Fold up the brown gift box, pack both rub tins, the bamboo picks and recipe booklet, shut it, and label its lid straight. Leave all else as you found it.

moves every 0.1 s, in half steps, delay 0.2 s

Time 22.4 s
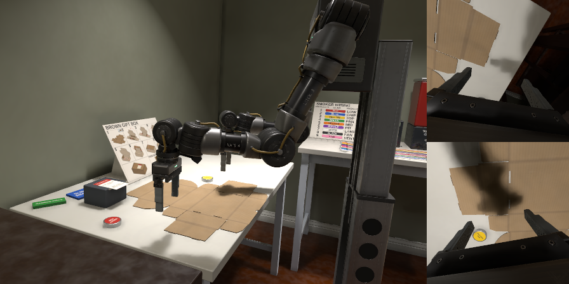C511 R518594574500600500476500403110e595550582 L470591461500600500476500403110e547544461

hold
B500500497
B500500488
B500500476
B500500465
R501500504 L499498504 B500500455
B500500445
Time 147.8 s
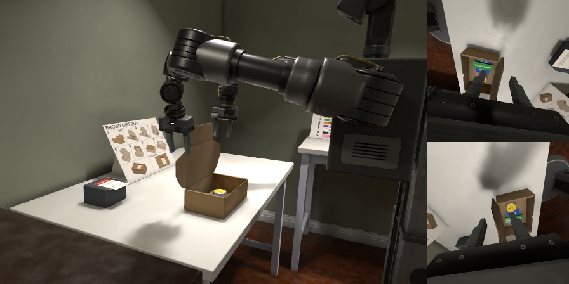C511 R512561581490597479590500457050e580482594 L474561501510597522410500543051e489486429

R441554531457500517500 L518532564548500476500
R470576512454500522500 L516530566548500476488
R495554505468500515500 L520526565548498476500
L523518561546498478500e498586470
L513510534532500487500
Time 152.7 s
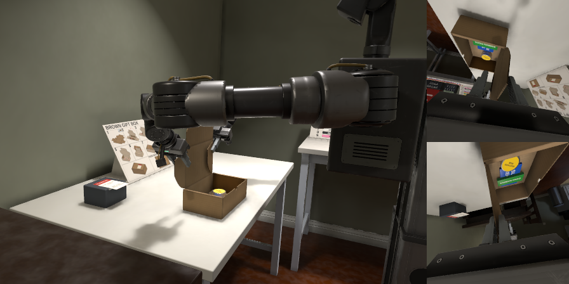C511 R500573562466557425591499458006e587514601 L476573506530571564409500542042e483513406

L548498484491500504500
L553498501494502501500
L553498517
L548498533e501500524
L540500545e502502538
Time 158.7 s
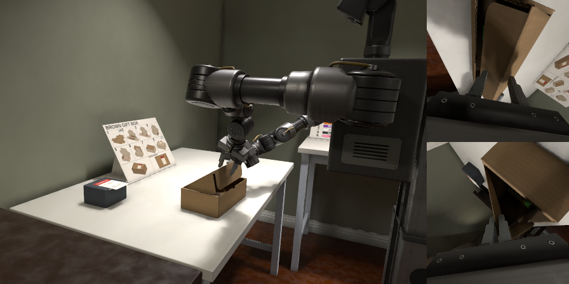C511 R520585553422533446552582476006e627532609 L516584531482586549419459542045e496504449

R507512492507498515500 L502522498507500515500
R509516494508498519500 L505528497510500516500
R509516494508500519500 L503528497510500516500
R507516492508500519500 L503528497510498516500
R507516494508500517500 L503528497507498515514
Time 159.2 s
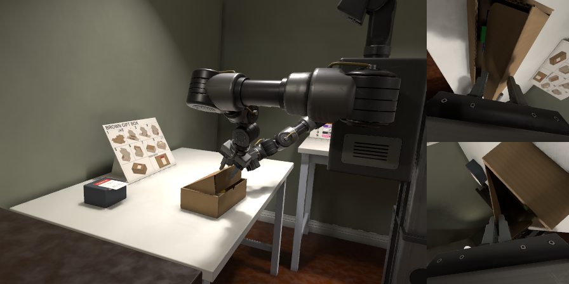C511 R521587552419528448543588481006e628535608 L517587531474580554424449540042e497506450

R505510495504498509500 L507520496500502500500
L511512494490504484529
L510504492487502476500
R500502500500500500500 L512500491486502474518
L517498492486502474500
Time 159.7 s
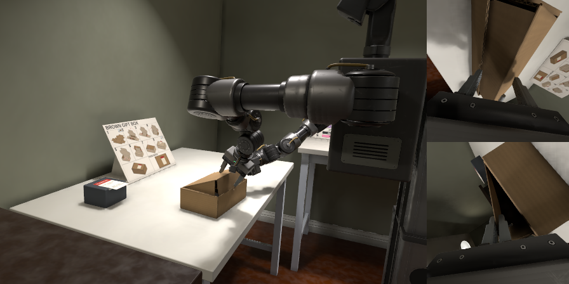C511 R522590551417523449535593485006e629539606 L519592529474580553425448541071e498511451

R500502500500500500512 L517498492487500476500e497488497
R502506500 L509498494491500486500
R504508501
R518502508
R533492520
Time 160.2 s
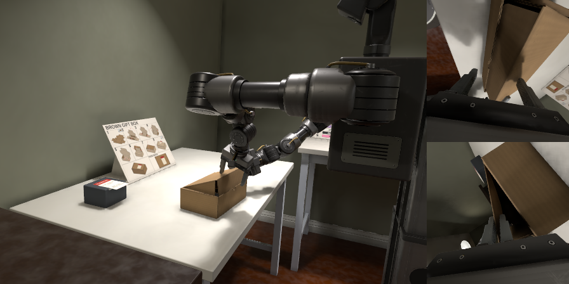C511 R522591551417523449535593485017e629539606 L522591528490589545417467546086e496508449

R540486524
R540486524
R540488524
R538488523500502498505 L502504500500500498500
R528484519500506490500 L505514497496500493500
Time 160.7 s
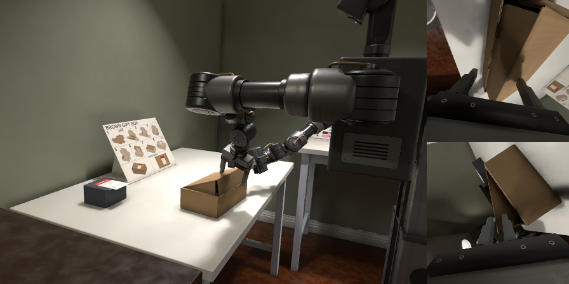C511 R531589556417523449534593485018e637535607 L522591527490589545418467546086e496508449

R522480516498510482511 L507526494493500487500
R519478514499512478500 L507532496491500486500
R517478515499512476505 L505534497491500488500
R517478515499514476500 L503532497494500489500
R519476512499514476506 L502530498496500489500
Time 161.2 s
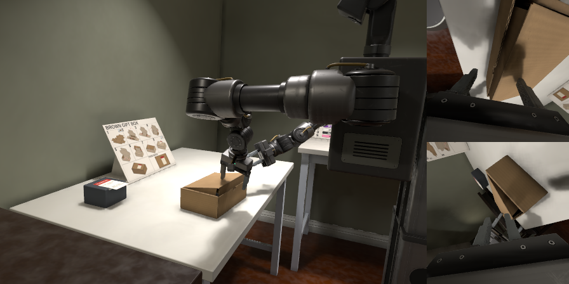C511 R539584561417534455545587482034e646526609 L524597527497591541415476547085e496512448

R519476512497512478500 L502518498
R517478511497512478500 L500508500
R512486508499508486500 L500504500
hold
L500504500498500498500
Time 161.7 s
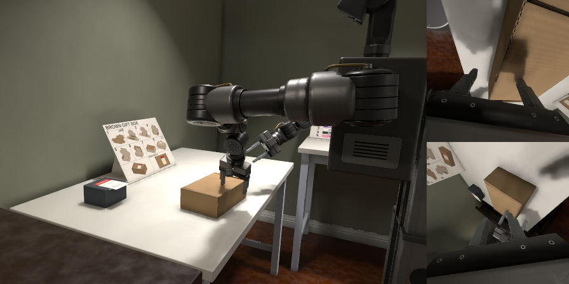C511 R543577565421550465560576474040e652517609 L524601526502592539414482548086e497516448

hold
hold
R495508495517490486503 L491466496501498504500
R494516491533480473506 L478432490500496510492
R492518490540476469500e423492514 L447428481503492522500e486430484
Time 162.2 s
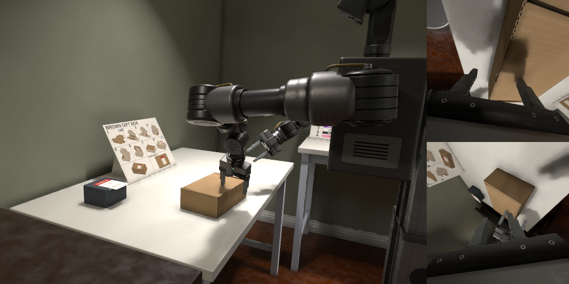C511 R544578565422552465561575475040e653517609 L524601526502592538414482548086e497516448

R494518491542476469504 L422450468505490534486
R494516493544476468500 L408462462509488541500
R495516495544476466503 L404468461509486543493
R495516497542476467500 L401478460508484545500
R495514497542476467503 L401484460508484545493
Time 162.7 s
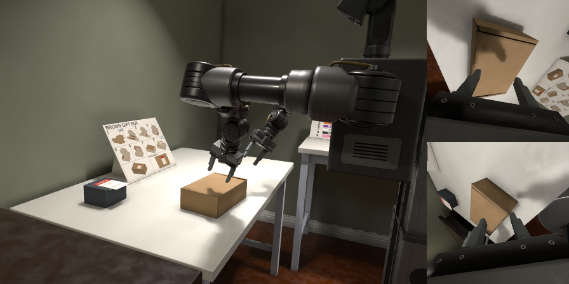C511 R542583563448582476581556516053e633515612 L506586519474587542419456539065e493503444

R495514497542476469500e357458471 L403494459508486545500e497498495
R493512497544476468504e352434458 L403502457508486545493e498510498
R493510497544476466500e348420438 L403512457508486545500e500526500
R494508499540478469500e364422427 L405518457508484545493
R496504501526488480500e413450445 L407518458508484545500
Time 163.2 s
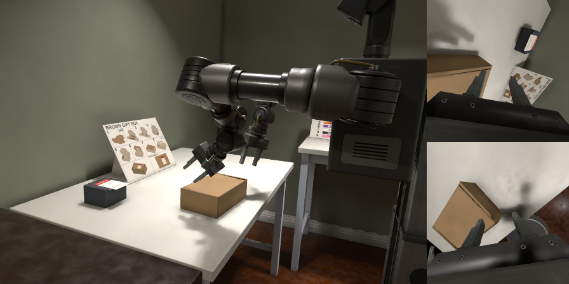C511 R541586562477597503585518550060e597506606 L480583508436565541440424524050e492501440

L416516462507486543500
R504500501 L450510478506492527500
L486504493502498510500
hold
hold
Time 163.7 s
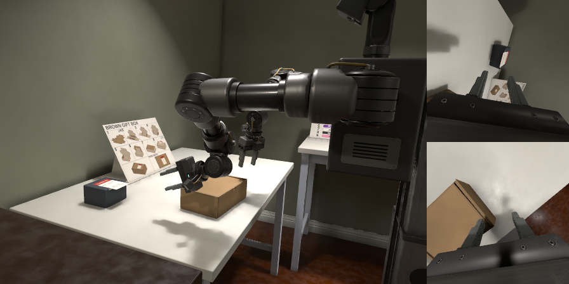C511 R540587562488598517582500558060e579495596 L460587499415538536465407514043e492511441

hold
hold
hold
hold
R502500500 L500500502
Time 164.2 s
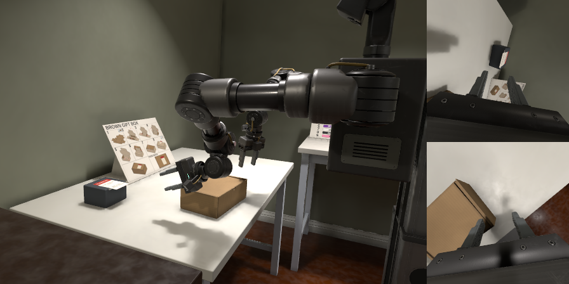C511 R540587562488598517582500558060e579495596 L460587499415538536465407515043e492511440

hold
hold
hold
B504500500
R500500500 L500500500 B516500500
B532500500
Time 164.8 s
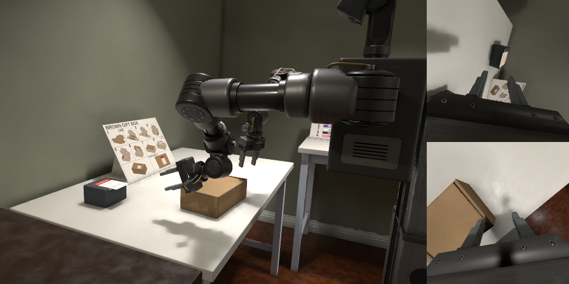C511 R540587562488598517582500558060e579495596 L461587499415538536465407515043e492511441

R493506504 B544500500
B547500501
B543500501
B531500500
B515500500
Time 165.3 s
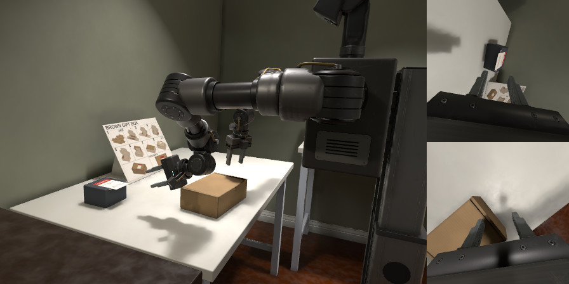C511 R524588570488598517582500558060e563495603 L444588507415538536465407515043e476511448

hold
hold
hold
hold
hold
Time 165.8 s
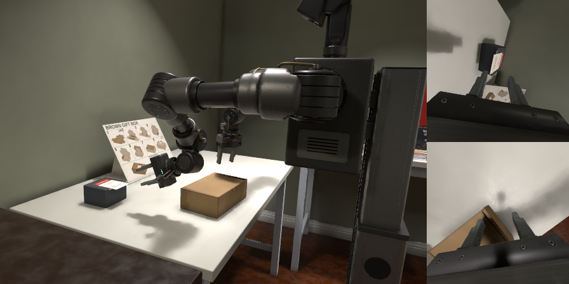C511 R517587573488598517582500558060e555495607 L438587510415537536465407514043e469511451

hold
hold
hold
hold
hold
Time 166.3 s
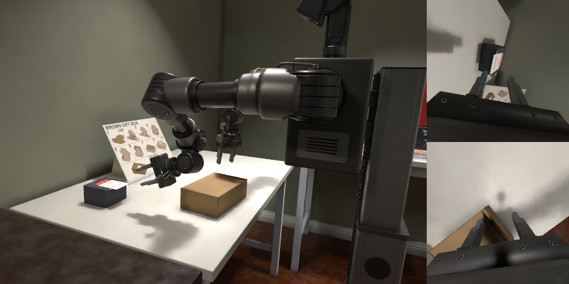C511 R517587573488598517582500558060e555495607 L437587510415538536465407514043e469511451

R498502502 L462502512e498478498
R499502504e500492498 L431502523e497470495
Re500490498 L446498517e497480495
L481498506e497494495
Le500496500
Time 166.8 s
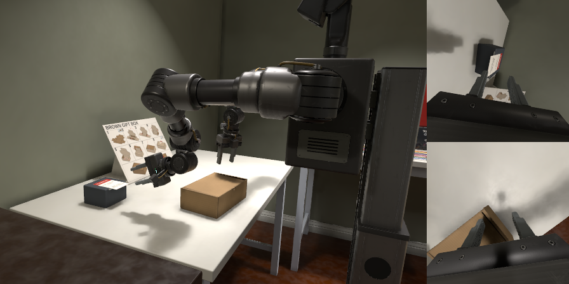C511 R517588573488598517582500558060e555495607 L430588512414537536465407514043e469508451

hold
hold
hold
hold
R500500500
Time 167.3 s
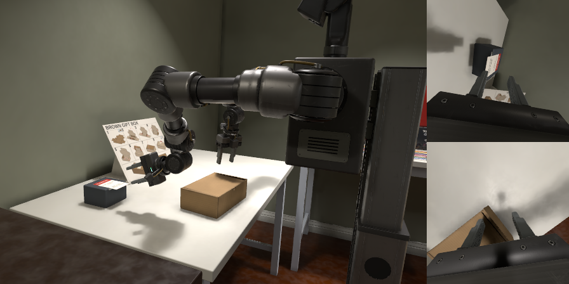C511 R517588573488598517582500558060e555494606 L427587513415538536465407514043e468507451

hold
hold
L498500498
L498500498
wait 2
L494526511504500511493e506540507
L485552524509498523487
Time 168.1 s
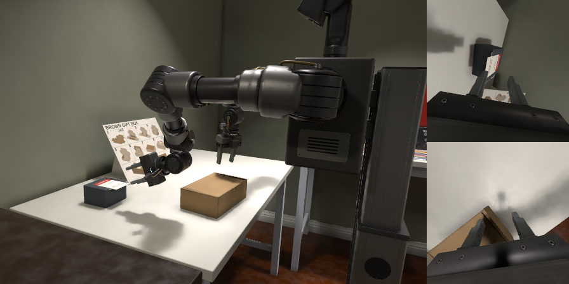C511 R517588573488598517582500558060e555494606 L427588513415538536465407514043e468507451

L478560529509498525500
L472550531509500525500e538574545
L469534527508500517500e525562519
L465516520506500511500e509546494
L466504513e501530487
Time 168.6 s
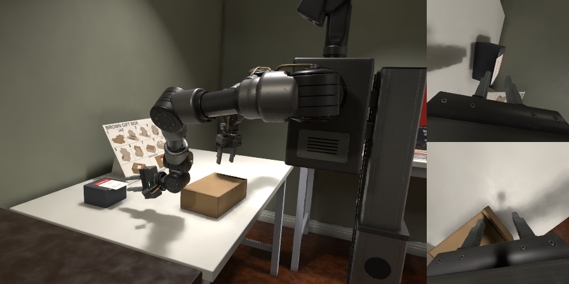C511 R517588574488598517582500558060e555494606 L422599519409520537481402508030e474522459

L471504510501502504500e503520493
L483502506e501512496
hold
hold
L502500500
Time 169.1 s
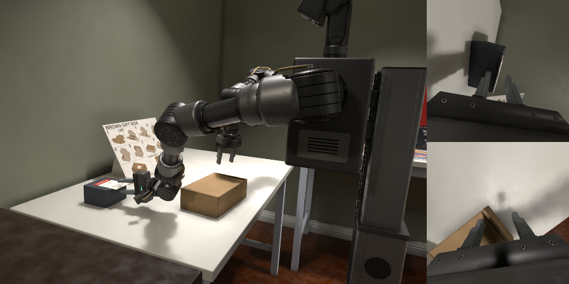C511 R517588573488598517582500558060e555494606 L414601523408514538487401506030e476531457

L500500500500500500469
hold
hold
hold
hold
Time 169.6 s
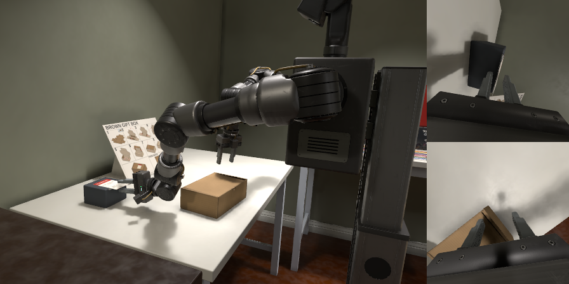C511 R517588573488598517582500558060e555494606 L414601523409514538487401506017e476531457

hold
hold
hold
L500460500499500494500
L498418498496500489500
L500392498492500483500
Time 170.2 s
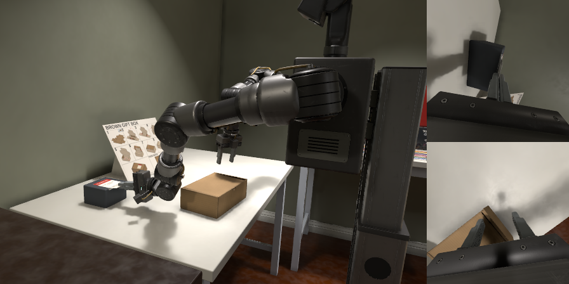C511 R517588573488598517582500558060e555494606 L414601523408513538488401505000e476531457

L504398499492500479500e462418447
L502434500495500487500
L500478502
L498500502
hold
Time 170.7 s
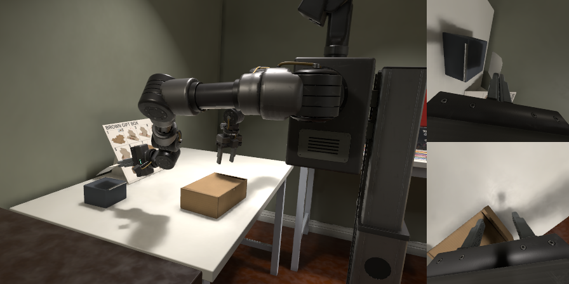C511 R517588573488598517582500558060e555494606 L415579522411527537475404510000e467512447

hold
hold
hold
R475498497483516508490e519496510 L537496529496504493500
R449496492468532515480 L573494556493506487500
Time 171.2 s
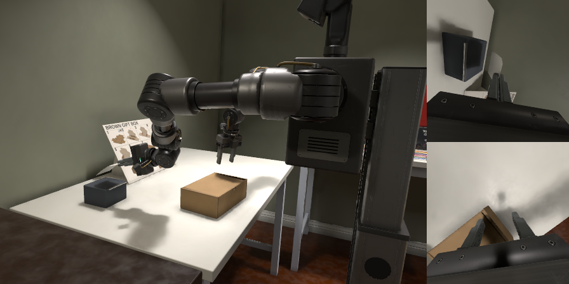C511 R517588573488598517582500558060e555494606 L415579523411528537475404510000e467512447

R439494492461538518500 L590490569493506485500
R440494494459538519482 L590490569492506483500e522528538
R438492495461538518500 L588492567492506483500e528528547
R437490493461540518490 L587492565493506485500e534526554
R437490491461540518500 L588492567493508485500
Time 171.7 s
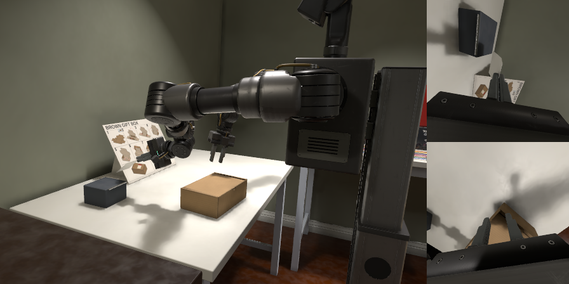C511 R505587572478597496592522532030e563497612 L432577536417539539465408517000e470516452

R437490493461538518490 L587490565493508485500
R436488495459538519500 L590492567492506483500
R436488497459540519491 L583492562493506485500
R436488497461540520500 L551496538494504491500e536494544
R440488498465536518500 Le514492517
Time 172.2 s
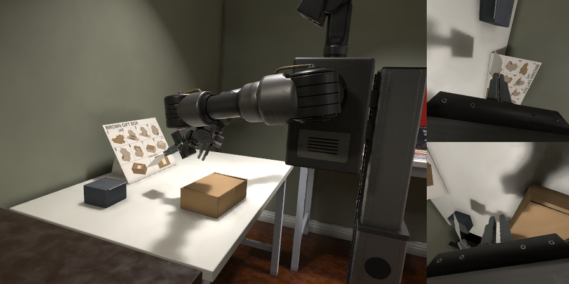C511 R488584570457586474590541487009e570507615 L456575554426554541453416526000e481522468

R463492498478522511500 L500498498
R485496497491508506500 L497500497
R498498498
hold
hold
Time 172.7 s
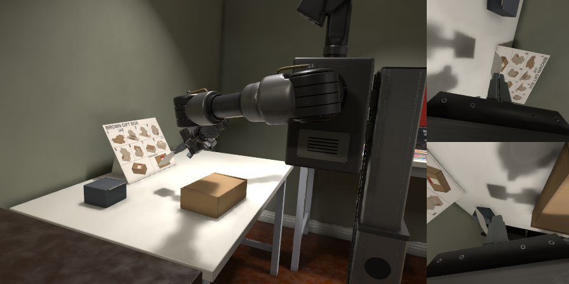C511 R476582570440573467578543455000e573515616 L462574559429558541450418529000e485522473

hold
hold
hold
R500500498
hold
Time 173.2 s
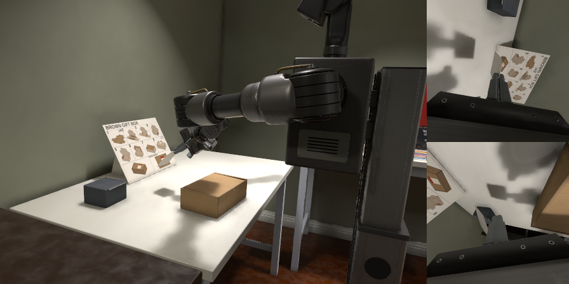C511 R476582570440573467578544455000e573515616 L462574559429558541450418529000e485522473

hold
R500498498
hold
hold
R500500500 B497500500
B487500500
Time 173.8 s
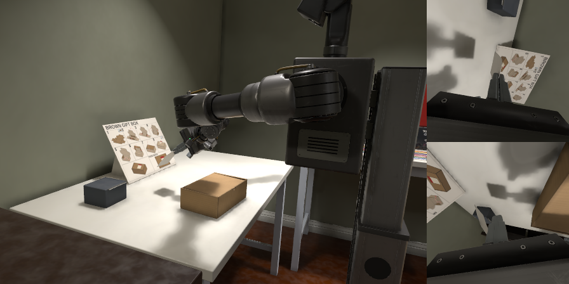C511 R476582569440573467578544455000e573515616 L462574559429558541450418529000e485522473

B473500500
B461500499
B451500499
B444500499
B440500499
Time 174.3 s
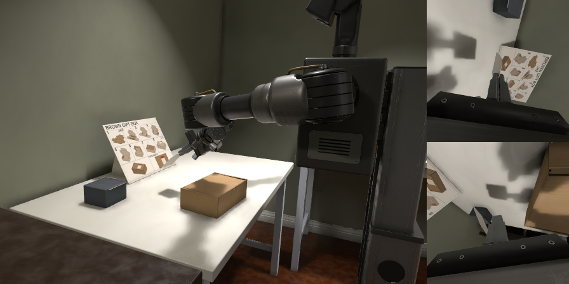C511 R485583566440573466578543455000e583515612 L471575555429558541450419529000e495522469

B439500499
B443500499
B451500499
B461500499
B475500499
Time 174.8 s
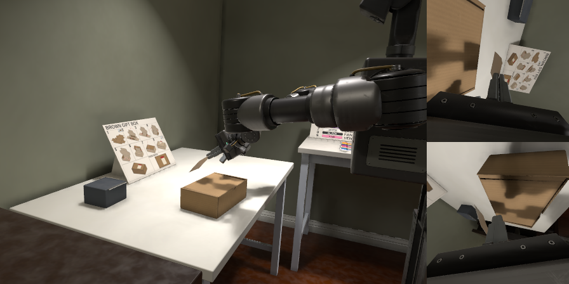C511 R515582553440573467578544455000e612515599 L501574542429557541450418529000e524522456

B488500500
hold
hold
hold
hold
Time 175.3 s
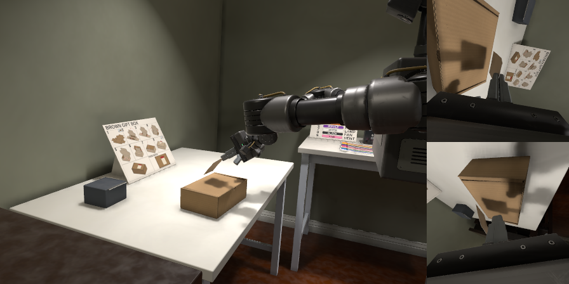C511 R526582548440573467578544455000e623515594 L512574537429557541450418529000e535522451

hold
hold
hold
hold
hold
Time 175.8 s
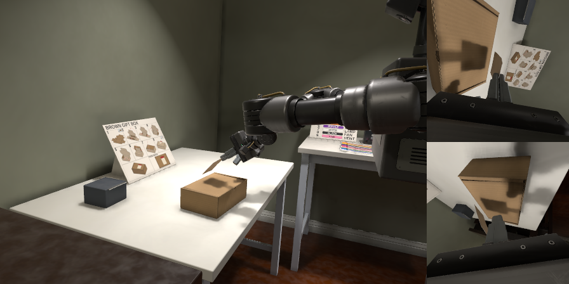C511 R526582548440573467578544455000e623515594 L512574537429558541450418529000e534522451

hold
R470498525 L490498502
R439500552 L478498505
R424500565 L480500502
R430500558
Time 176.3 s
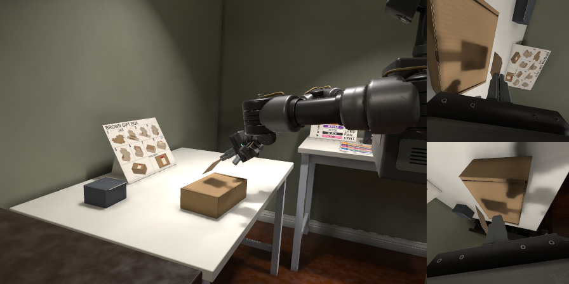C511 R523582550440573467578544455000e622515593 L511574538429558541450418529000e534522451

R458498535
hold
hold
hold
hold
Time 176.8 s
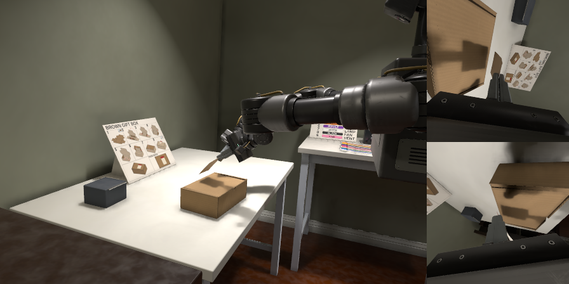C511 R510582561440573466578543455000e612515589 L509574538429558541450418529000e534521451

hold
R500498500
hold
R500498502
hold
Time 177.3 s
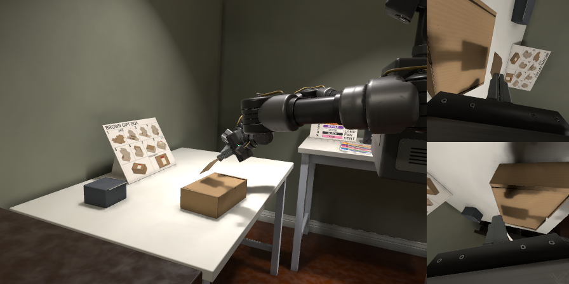C511 R510582561440573467578544455000e612515589 L509574538429558541450418529000e534521451

hold
hold
L509512502
L513526505
L511534504
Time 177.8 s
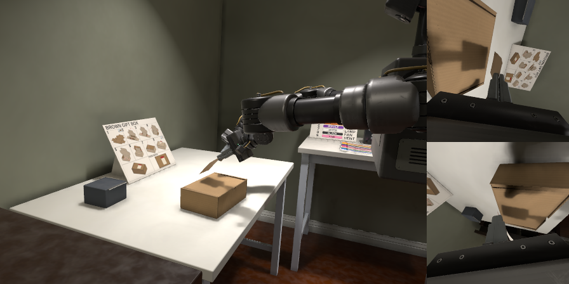C511 R510582562440573467578544455000e612515589 L509574538429558541450418529000e534521451

L506536501
L509534496
R499500494 L516532490
R487510476 L518530488
R476522454 L516530488
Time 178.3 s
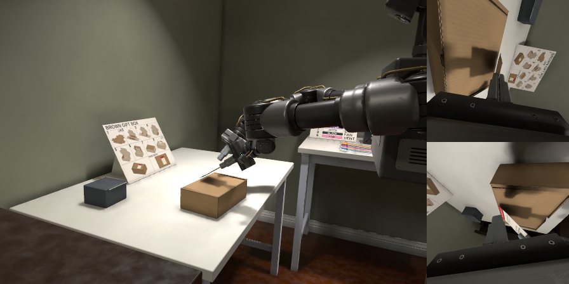C511 R510582562440573467578544455000e612515589 L512583538429558541450418529000e536525452

R468530443e460516474 L514532491
R468530443e464516473 L512534491
R468528443e459518470 L509536494
R473526449 L507534496
R483516467 L503522497
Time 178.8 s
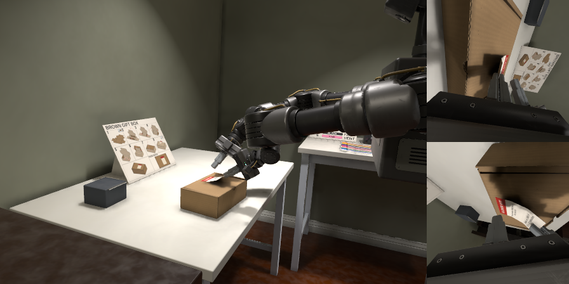C511 R503588549440573467578544455000e605518584 L516592536429558541450418529000e537531451

hold
hold
R502500502
hold
hold
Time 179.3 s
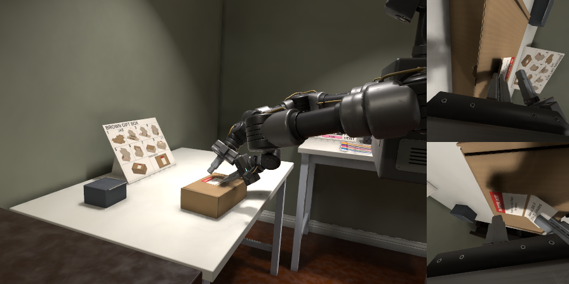C511 R500591544440573467578544455000e600521580 L517596535429558541450418529000e537533451

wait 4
R500500498
hold
hold
R500500500
hold
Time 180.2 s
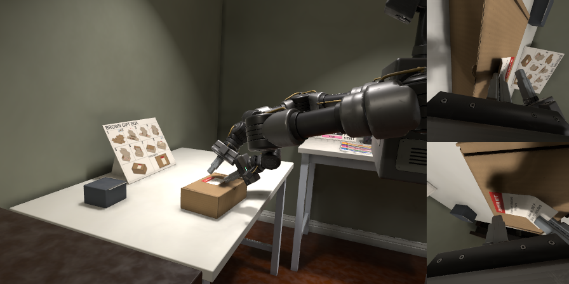C511 R500591543440573467578544455000e600521580 L517596535429558541450418529000e537533451

R500508500
R500526500
R500534500
R502532500
R500518498 L500498502500500500518
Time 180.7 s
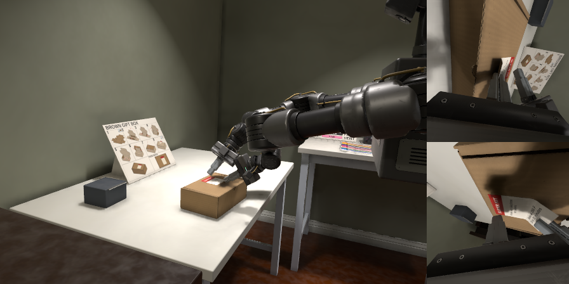C511 R499594544440573467578544455000e599523579 L517596535429558541450418529000e537533451

R502510500 L498494502
L497490503
L495492505
L495494503
hold
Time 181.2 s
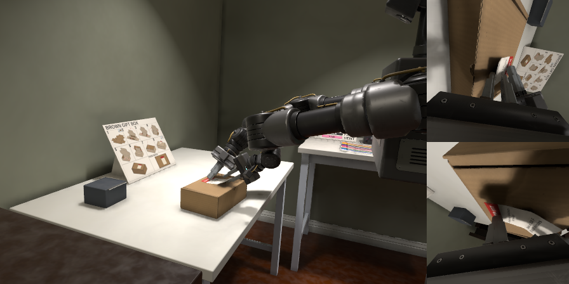C511 R500597544439572467577544455000e599525578 L516595536429558541450418529018e537532451

L507494496
L520482488e497500497
L531474481
L532472479
L520472471500500500509
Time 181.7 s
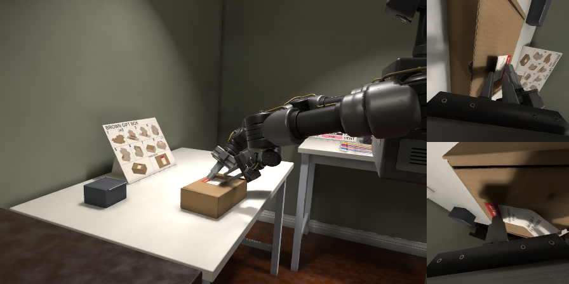C511 R500597544439572467577544455000e599525578 L518592535429558541450418529018e537532450

L497468456500500498500e487550460
R502502498 L481466447497500497517e493574448
R503492497 L479470449497500497500e517608443
R507484496 L480472453498500498509e542620446
R524486487 L476470446498498498500e560618455
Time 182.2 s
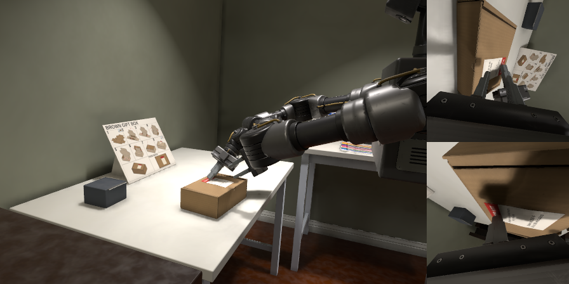C511 R500597544439572467577544455000e599525578 L521584525431559541449419530035e535543443

R542496477 L477466439498498498500e571602467
R536510478 L482478453
R516520490 L491492477
R502520498500500500500
R498510500
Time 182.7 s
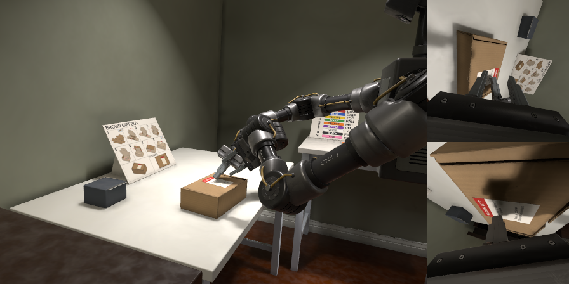C511 R506596540440573467578544455000e604525582 L516576512433562541447422532044e549569433

hold
hold
R502496500
R505484497
R525484484
